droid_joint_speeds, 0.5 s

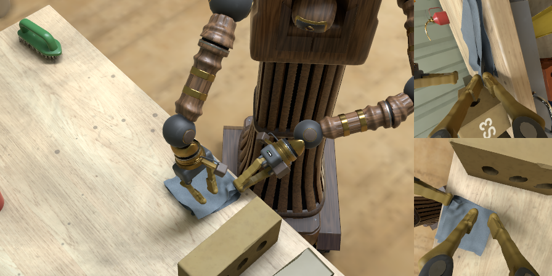R joints 121 -4 -22 77 -127 52 -88, 591 -264 93, 16 29 -94, 72 -69 -9, 21. L joints 68 8 85 82 -164 -22 -32, 530 -180 37, 49 -77 -41, -22 35 -91, 2. Torso joints 457. Camera 1375 -229 1422, -58 -2 -82, -5 100 1

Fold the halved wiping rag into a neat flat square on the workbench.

[0.00, 0.00, 0.00, 0.00, 0.00, 0.00, 0.00, 0.79, -0.03, 0.00, 0.04, -0.01, 0.03, 0.00, -0.07, 0.97, -0.002]
